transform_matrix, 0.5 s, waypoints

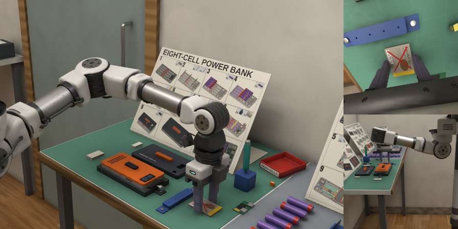R 702 -202 864, 0 -1 -100, 97 26 0, 47. Base. Camera 132 -912 1466, 51 77 -38, 84 -53 3
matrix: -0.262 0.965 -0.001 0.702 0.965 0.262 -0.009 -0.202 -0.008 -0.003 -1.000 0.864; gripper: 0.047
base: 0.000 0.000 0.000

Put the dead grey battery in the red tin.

matrix: -0.262 0.965 -0.002 0.697 0.965 0.262 -0.009 -0.185 -0.008 -0.004 -1.000 0.909; gripper: 0.037
